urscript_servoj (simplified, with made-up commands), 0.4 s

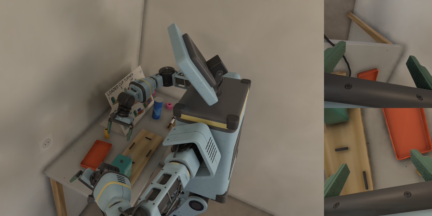R joints 87 18 -93 92 84 -64 -21, 434 29 132, -3 35 -94, 100 7 -1, 110. L joints 64 89 -80 132 39 -53 -21, 380 399 149, 55 2 -83, 83 11 55, 110. Torso joints 505. Base. Camera -65 911 1135, 24 -76 -61, -90 -40 14
right: servoj([1.5182, 0.3205, -1.6209, 1.6025, 1.4731, -1.1249, -0.3721])
right: rq_move(0)
left: servoj([1.1166, 1.5497, -1.3927, 2.3118, 0.6849, -0.9184, -0.3710])
left: rq_move(0)
set_torso([0.505])
set_base([0.000, 0.000, 0.0000])

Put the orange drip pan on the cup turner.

right: servoj([1.5324, 0.0940, -1.5496, 1.1714, 1.5871, -1.2017, -0.6582])
left: servoj([1.1167, 1.5499, -1.3925, 2.3140, 0.6836, -0.9203, -0.3694])
set_base([0.000, 0.000, 0.0001])
